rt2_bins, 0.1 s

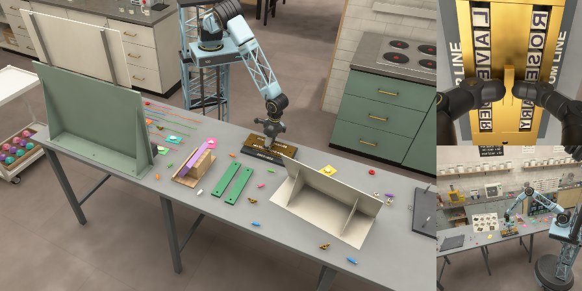R 761 108 47, -8 2 -100, -70 71 6, 6, tips 0 -16 157, 30 126 155, 0 13 160, -30 126 155. Base. Camera 1905 -542 1192, -71 23 -66, 31 95 -1

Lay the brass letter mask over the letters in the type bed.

0 128 128 127 128 128 128 255 128 128 128 128 128 128 128 128 128 128 128 128 128 128 128
